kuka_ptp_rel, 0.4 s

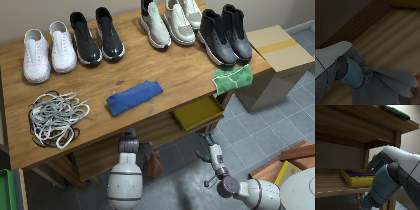R joints 39 27 -46 122 -69 -65 106, 655 -81 427, 81 9 -58, 55 -48 68, 80, tips 21 8 153, 30 108 155, 6 108 154. L joints 69 34 -25 100 30 -73 17, 833 245 381, -6 1 -100, -98 18 6, 0, tips 19 -52 153, 31 -60 154, 6 -61 154. Torso joints 90. Base. Camera 342 345 1495, 50 -25 -83, -43 -90 1

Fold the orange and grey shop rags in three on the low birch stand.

R: PTP_REL {A1 2.87, A2 -3.06, A3 -6.83, A4 -6.66, A5 -0.58, A6 -3.00, A7 13.57}
R: GRIP(79.9)
